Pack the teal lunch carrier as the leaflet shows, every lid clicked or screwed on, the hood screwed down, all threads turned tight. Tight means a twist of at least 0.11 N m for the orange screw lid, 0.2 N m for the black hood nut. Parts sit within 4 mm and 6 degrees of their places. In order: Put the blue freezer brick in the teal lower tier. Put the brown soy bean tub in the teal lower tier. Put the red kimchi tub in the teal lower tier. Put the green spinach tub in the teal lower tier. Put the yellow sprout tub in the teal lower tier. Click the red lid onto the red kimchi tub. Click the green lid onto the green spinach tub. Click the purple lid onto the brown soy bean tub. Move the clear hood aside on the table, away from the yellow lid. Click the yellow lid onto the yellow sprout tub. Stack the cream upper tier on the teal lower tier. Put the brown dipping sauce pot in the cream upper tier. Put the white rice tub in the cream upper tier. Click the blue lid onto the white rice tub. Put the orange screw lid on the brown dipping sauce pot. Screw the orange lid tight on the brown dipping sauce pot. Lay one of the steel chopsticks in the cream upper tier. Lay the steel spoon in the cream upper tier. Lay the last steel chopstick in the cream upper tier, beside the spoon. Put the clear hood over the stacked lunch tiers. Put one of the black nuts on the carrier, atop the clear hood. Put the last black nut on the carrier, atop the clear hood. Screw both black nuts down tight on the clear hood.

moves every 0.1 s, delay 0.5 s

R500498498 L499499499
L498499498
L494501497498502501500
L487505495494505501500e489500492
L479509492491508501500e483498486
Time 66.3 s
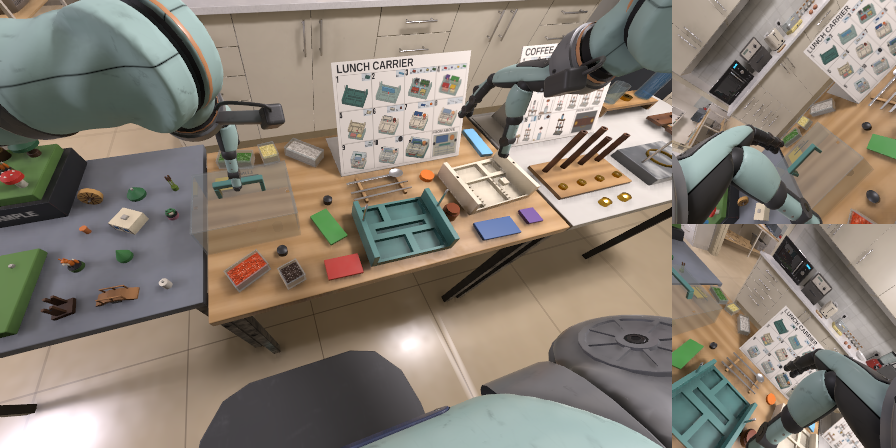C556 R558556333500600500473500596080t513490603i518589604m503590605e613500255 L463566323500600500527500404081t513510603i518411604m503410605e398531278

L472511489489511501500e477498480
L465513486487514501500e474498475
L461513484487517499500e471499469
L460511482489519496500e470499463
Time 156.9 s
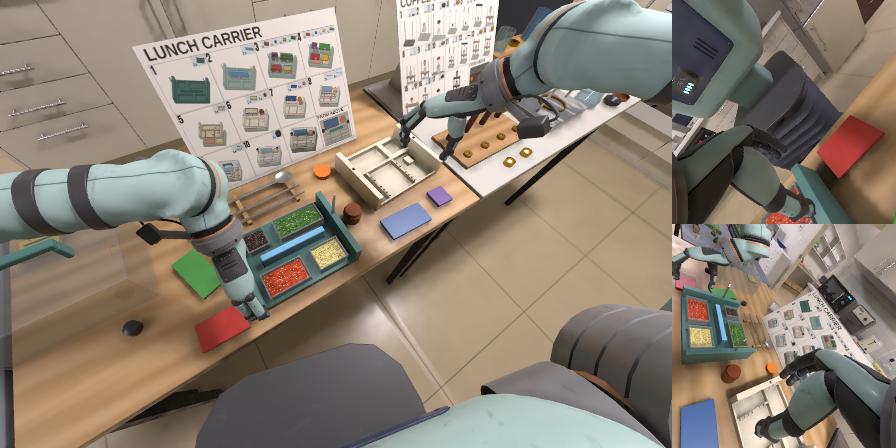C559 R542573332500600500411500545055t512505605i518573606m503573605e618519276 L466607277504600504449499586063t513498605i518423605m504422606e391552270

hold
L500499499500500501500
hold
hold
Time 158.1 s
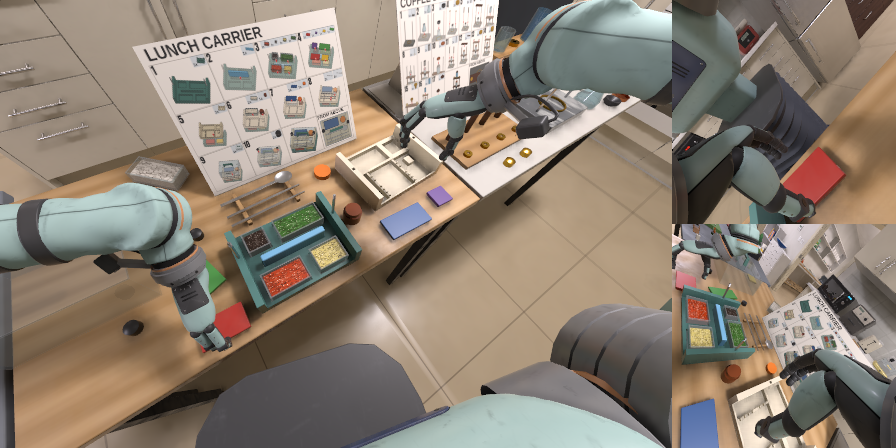C559 R542573333500600500411500545055t512505605i518573606m503573605e618519276 L454613268500600500451500587063t513498605i518423605m504422606e382553260

Lt500497500i500505500m500505500
Lt500497500i500505500m500505500
Lt500501500i500501500m500506500
Li500499500m500506500
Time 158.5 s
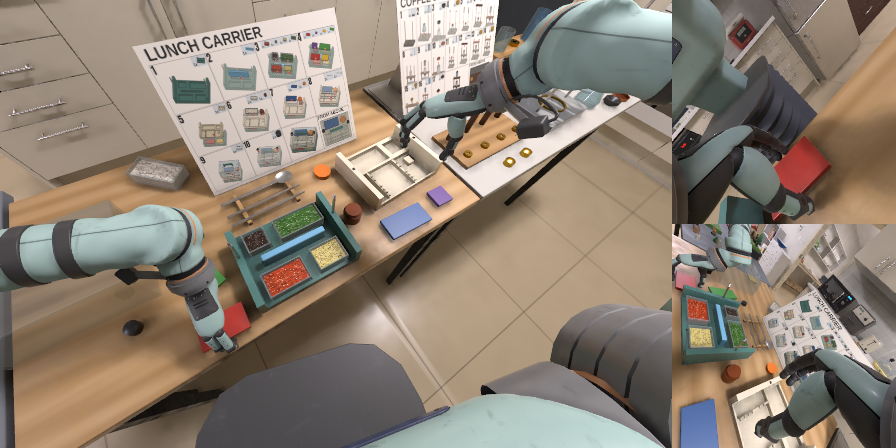C559 R542573333500600500411500545055t512505605i518573606m503573605e618519276 L454623268500600500450500587057t513496605i518428605m504426606e383560259

Lt500493500i500504500m500501499
Lt500484499i500509499m500502499
L499497499t501478498i500513498m500504498
L499490499m500506498
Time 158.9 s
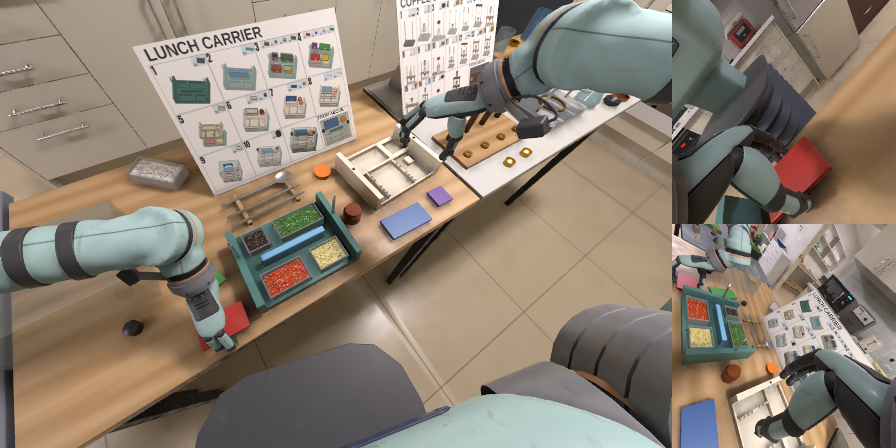C559 R542573333500600500411500545055t512505605i518573606m503573605e618519276 L454623268500600500450500587050t513494605i518432605m504432606e383560259

L500481499t501480497i499513497m500508498
L502469500i499513498
L505462504
L516468513
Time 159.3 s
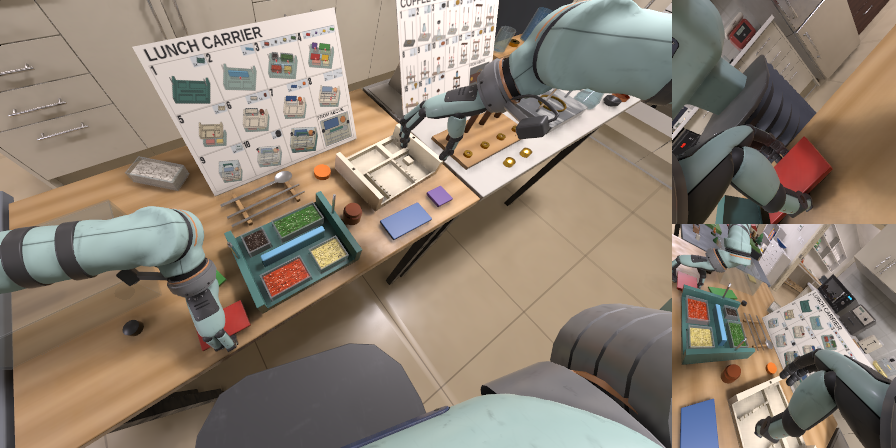C559 R542573333500600500411500545055t512505605i518573606m503573605e618519276 L454623268500600500450500587048t513493605i518433605m504432606e383560259

L528477523
L535489529
L538497531500499499500
L537501529500499499500
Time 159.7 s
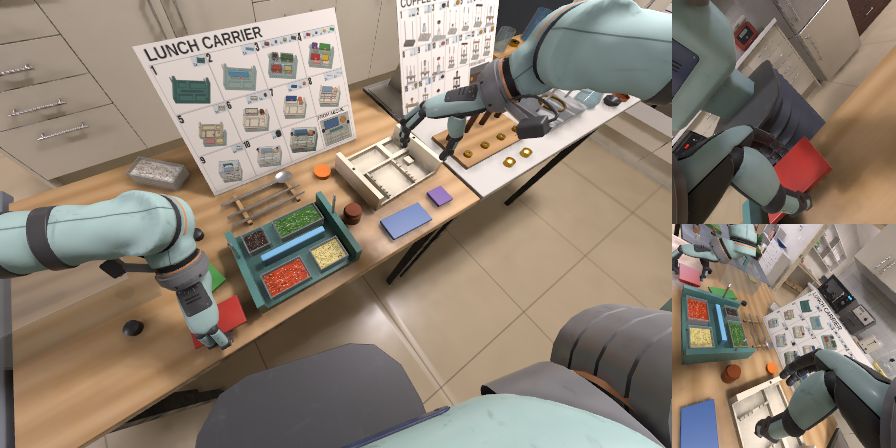C559 R542573333500600500411500545055t512505605i518573606m503573605e618519276 L455613269500600501450499587047t513493605i518434605m504433605e382555259

L533502525
L523505518
L513508510
L505506503
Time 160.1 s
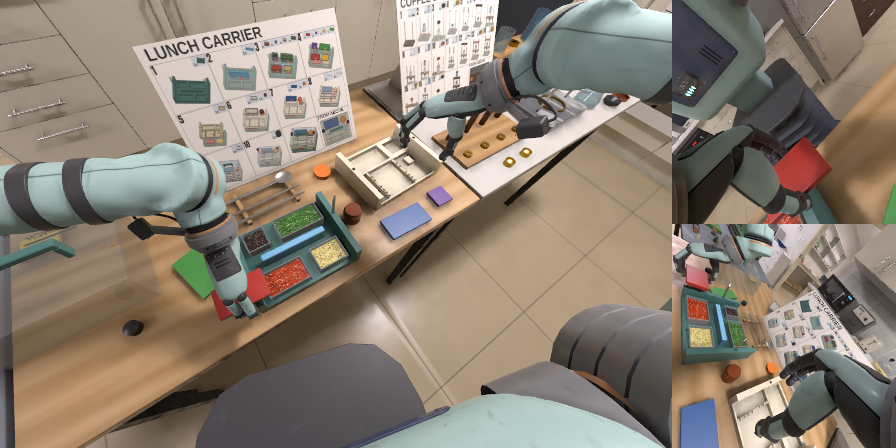C559 R542574333500600500411500545055t512505605i518573606m503573605e618519276 L468605279500600500450500587047t513493604i518434605m504433605e391550270

hold
L499499499
hold
hold
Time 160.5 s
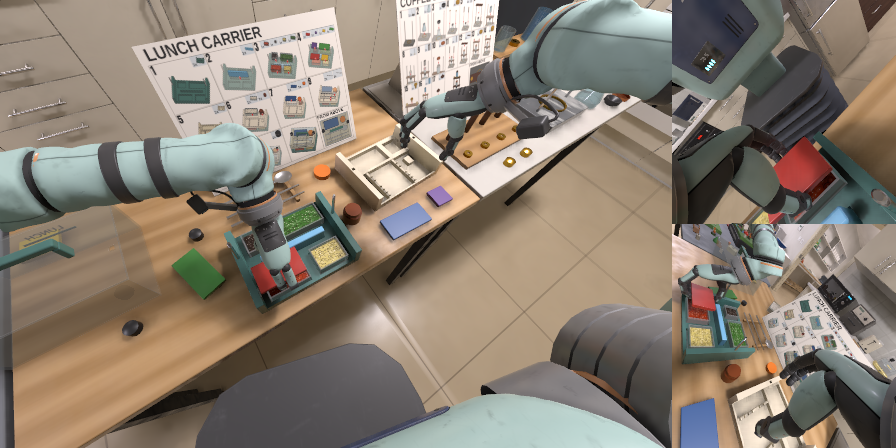C559 R542573332500600500411500545055t512505605i518573606m503573605e618519276 L480607289500600499450501586047t513493604i518434605m504433605e406553280

L500500499
L500502498500499500500
L500504498500498501500
L500504498e502500501
L500504498500499501500e502500501
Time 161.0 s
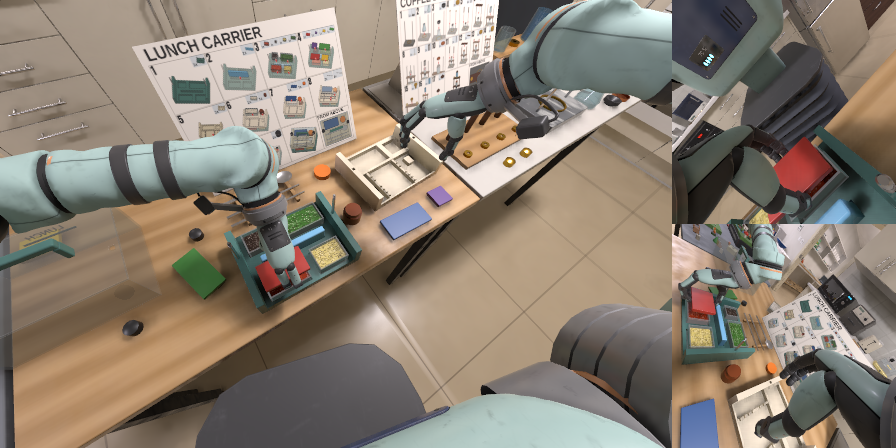C559 R542573332500600500411500545055t512505605i518573606m503573605e618519276 L481608290500600500449500586047t513493604i518434605m504433605e407554280

L500504498e501502501
L500504498
L500504498
L500504498500499500500
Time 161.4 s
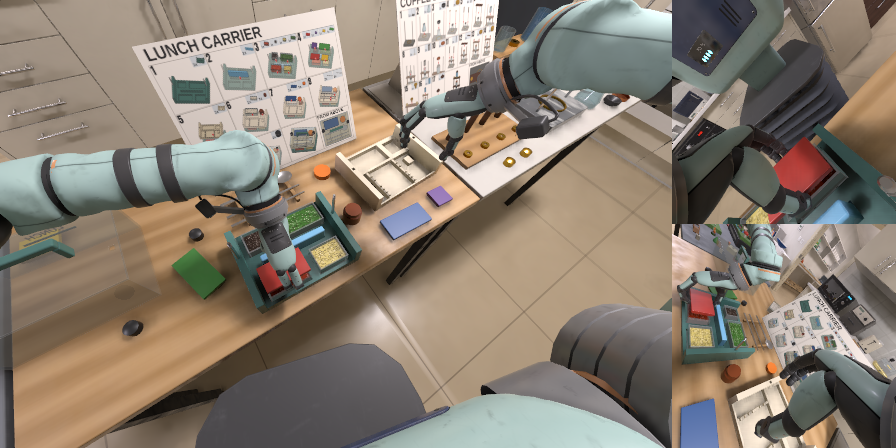C559 R542573332500600500411500545055t512505605i518573606m503573605e618519276 L481610289499600500448500585047t513493604i518434605m504433605e407555280

L499504498
L499504499
L499503499
hold
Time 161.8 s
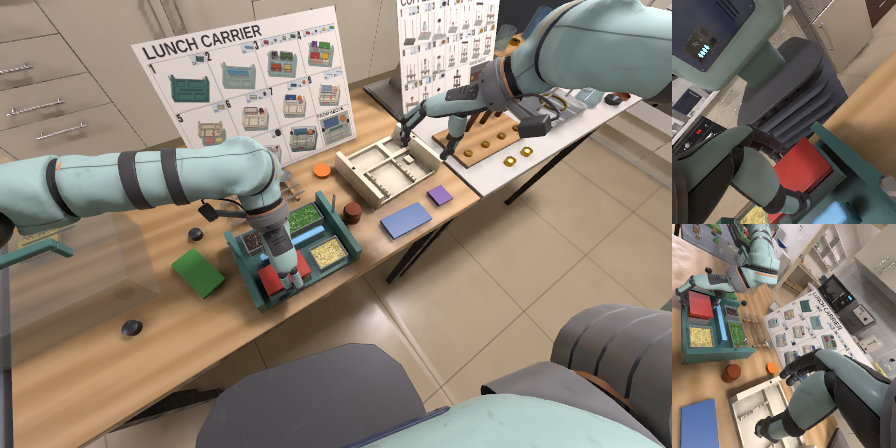C559 R542573332500600500411500545055t512505605i518573606m503573605e618519276 L482612289499600500447500585047t513493604i518434605m504433605e408555280

L500501499
hold
hold
L499502499t502477497i500515497m500508499
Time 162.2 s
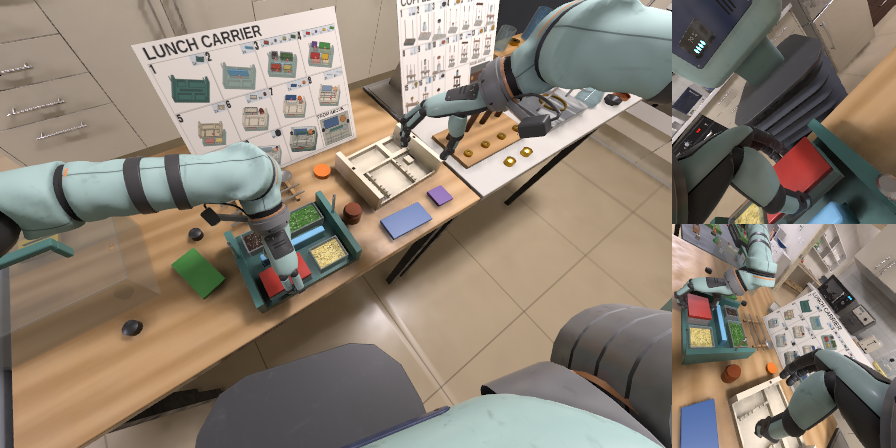C559 R542573332500600500411500545055t512505605i518573606m503573605e618519276 L482614289499600499447500585047t513493604i518434605m504433605e408557280

L499504499t502475496i499516497
L499505499t502474496m500509499
L499507500
L499508500i500516497
L499508499m500509498
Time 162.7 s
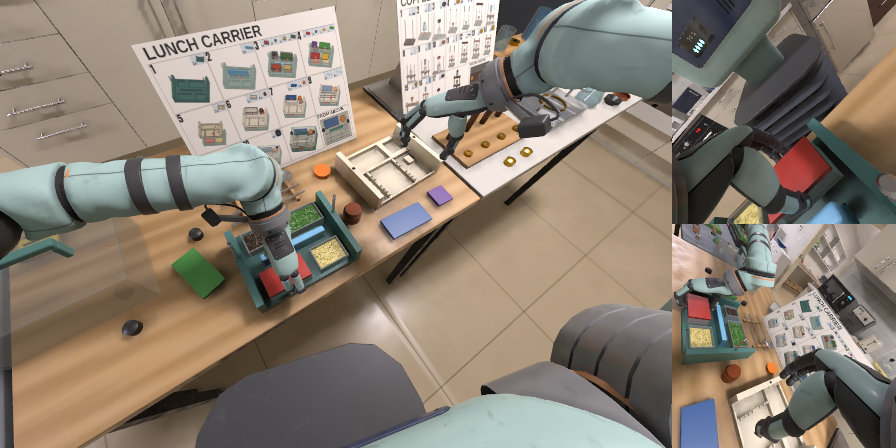C559 R542573332500600500411500545055t512505605i518573606m503573605e618519276 L482615289499600499447500585047t513493604i518434605m504433605e408557280

hold
L499506500
L499500500
L499495499
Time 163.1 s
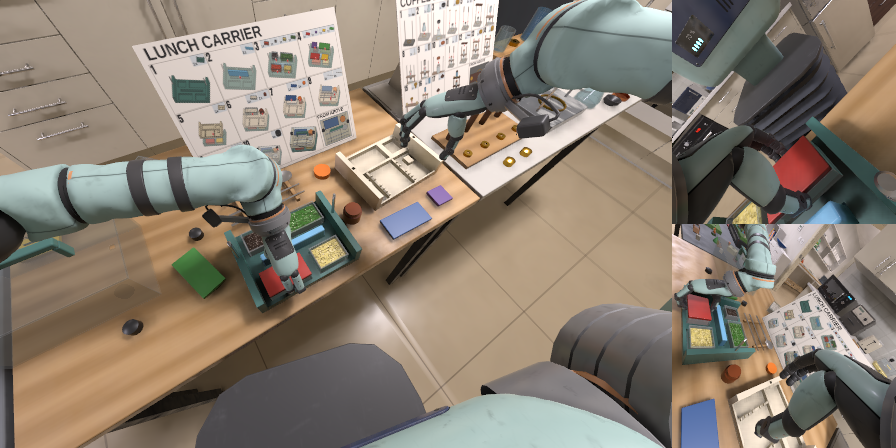C559 R542573333500600500411500545055t512505605i518573606m503573605e618519277 L482615289499600500447500585046t513493604i517434605m504434605e408558281

L499495499
hold
hold
hold
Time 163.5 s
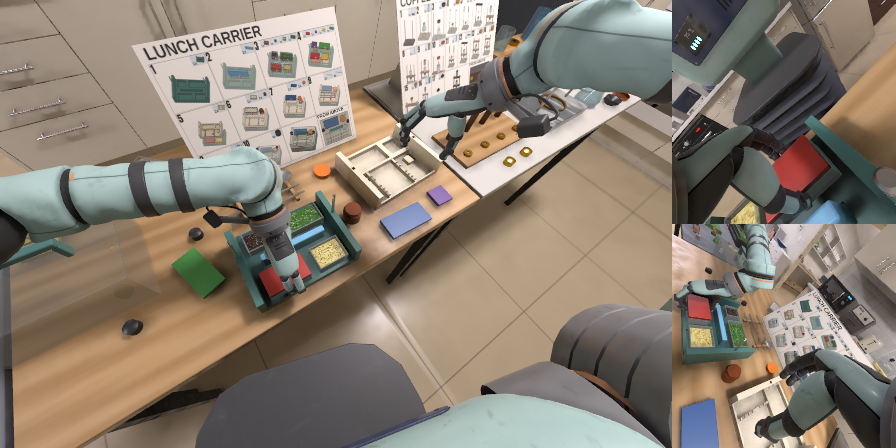C559 R542573333500600500411500545055t512505605i518573606m503573605e618519277 L482616289499600500447500585046t513493604i518434605m504434605e408558280

L499498499t501480498i499512498m500507499
L499498500t500493500i500504500m500502500
L498499501t500501500i500499500m500499500
L498499501t500501500i500499500m500499500
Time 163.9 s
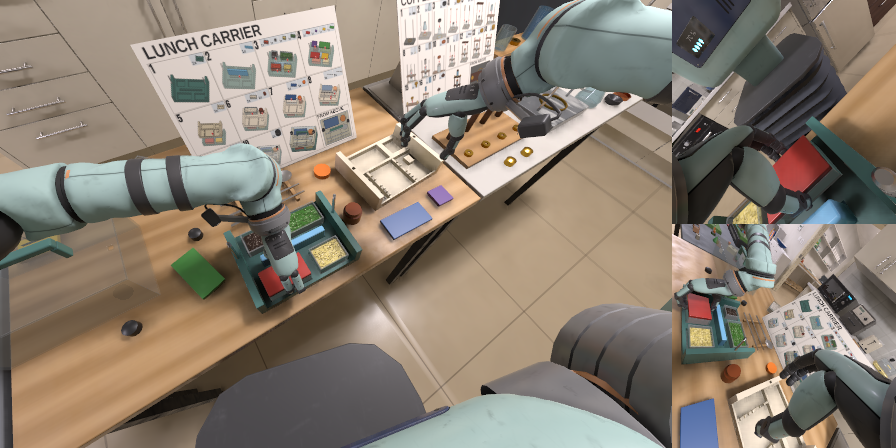C559 R542573332500600500411500545055t512505605i518573606m503573605e618519276 L482615289499600499447500585046t513493604i518434605m504434605e408557280

Lt500502500i500499500m500498500
Lt500502500i500499500m500498500
Lt500504500i500494500m500495500
Lt500501500i500494500
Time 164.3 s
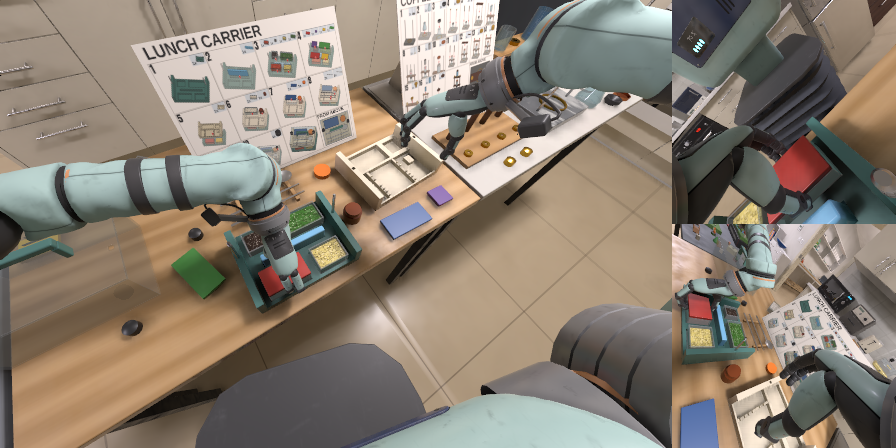C559 R542573332500600500411500545055t512505605i518573606m503573605e618519276 L481615289499600499447500585048t513494605i518434605m504433605e408557280

Li500494500
Lt500499500i500498500
L499497499t500499500i500501500
L499490498
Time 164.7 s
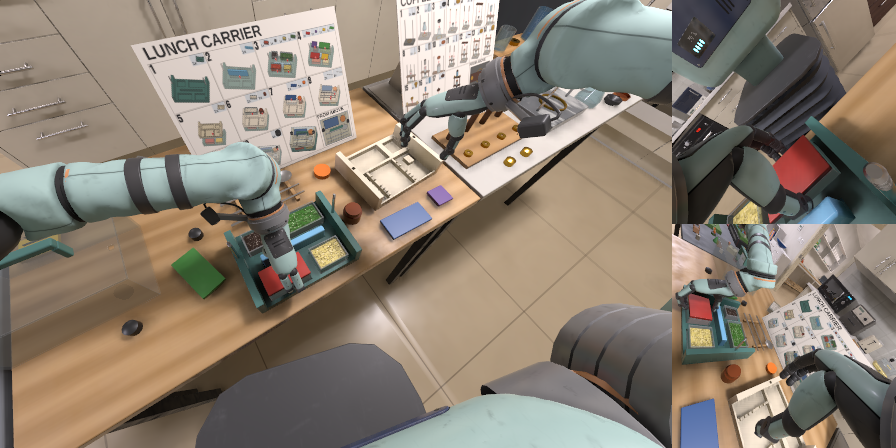C559 R542573332500600500411500545055t512505605i518573606m503573605e618519276 L481615290499600499447500585053t513496605i518431605m504430605e408557280

L497482497500498500500
L491479495500492500500
L485480492500487500500t500499500
L480484490500484500500
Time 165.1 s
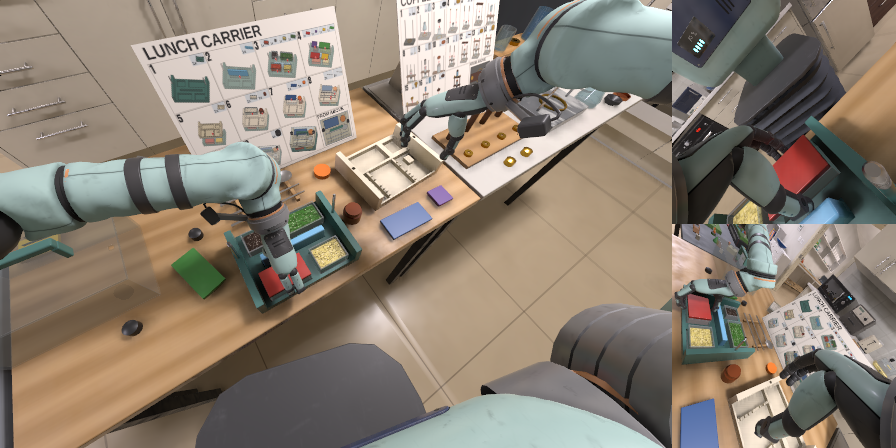C559 R542573332500600500411500545055t512505605i518573606m503573605e618519276 L481615290499600499447500585059t513497605i518425605m504426605e408557280

L479487490500483500500
L479488490500482500500
L480488490500482500500
L480488490500482500500
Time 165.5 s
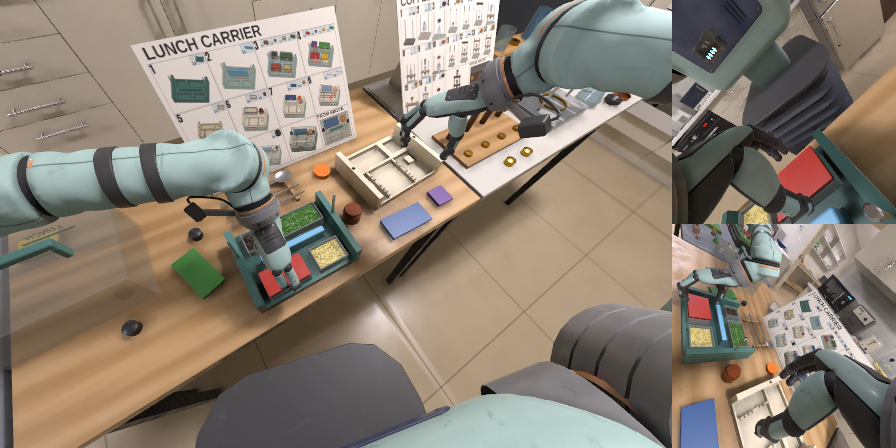C559 R542573332500600500411500545055t512505605i518573606m503573605e618519276 L478608288498600500440499580057t513496605i518426605m504426605e404553279

R498498498t500497500i500504500m500504500 L480488490500482500500
R492500496500498500500 L479488491499482499500
R484502493500494500500 L479488491499482499500
R475504489500491500500 L478489492500482500500e482484469
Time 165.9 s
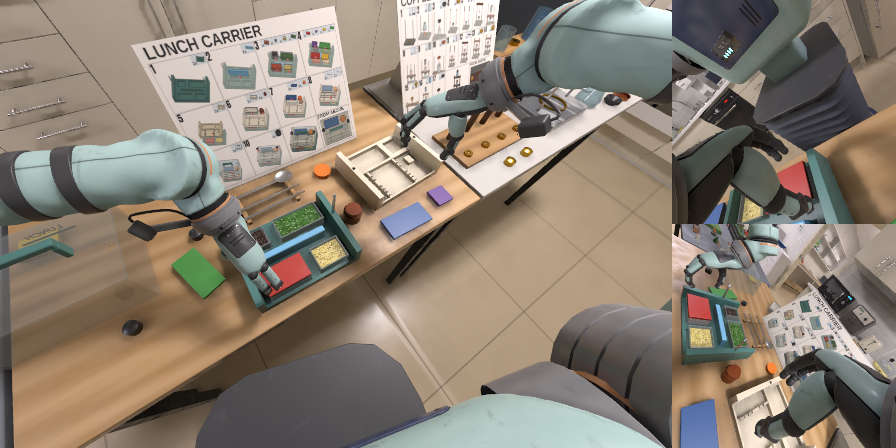C559 R542573332500600500411500545055t512505605i518573606m503573605e618519276 L470602284498600500421499561057t513496605i518426605m504426605e391549270

R466505486500488500500 L478488494500482500500
R458506483501485500500 L478488496500482500500
R453508481501483500500 L477488498500482500500
R451509480500482500500e464493536 L476488499500482500500
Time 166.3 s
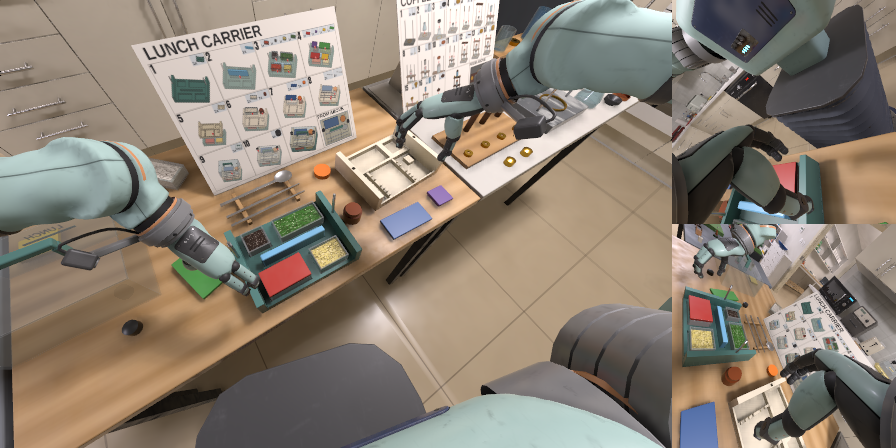C559 R539574332500600500410500543061t512503605i518577606m503576605e618519277 L461597281499600500407499536057t513496605i518426605m504426605e379544257

R450509480500482501500 L476488501500483500500
R451509479500482501500 L476487503500483500500
R452509479500481501500 L476488505500482500500
R452508481500481501500e451507529 L476488507500482500500
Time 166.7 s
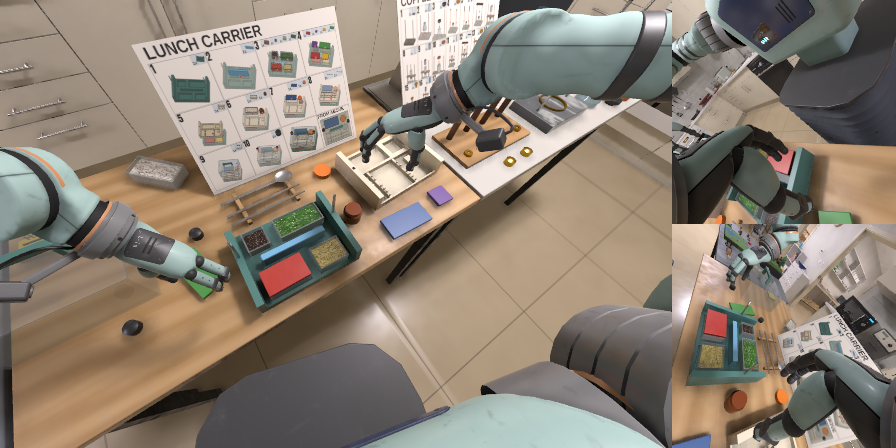C559 R523577326501600501403500524062t512502605i518577606m503577605e611517287 L451592279499600500400499509057t513496605i518426605m504426605e372537243

R452508481500482501500e450507525 L475488508500482500500
R452509480500482501500 L475487510500482500500
R451509480500481501500 L475487510500482500500
R451509480500481501500 L475488510500482501500
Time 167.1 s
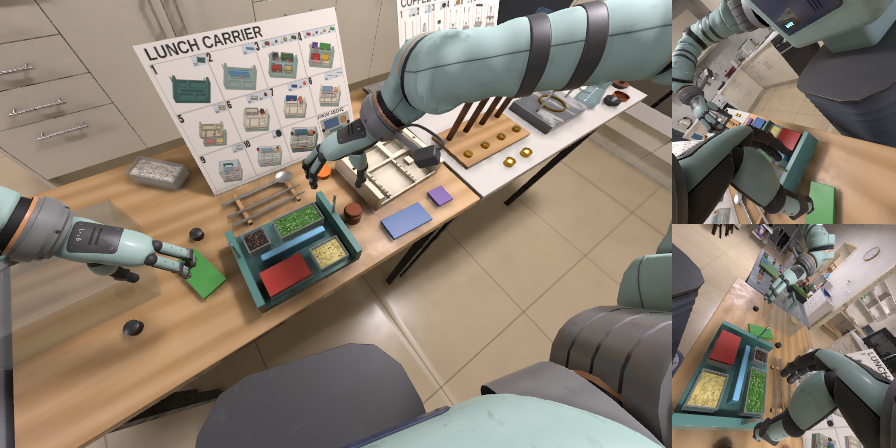C559 R502582317501600500400501496062t512502605i518577606m503577605e595515302 L440587281500600500402500481057t513496605i518426605m504426605e368531228

R452509480500482501500 L475488511501482501500
R452509481500482501500e444521504 L475487511501482500500
R452509481500482501500e444522499 L475487511500482500500
R452509480501482501500e444525494 L476488511500483500500
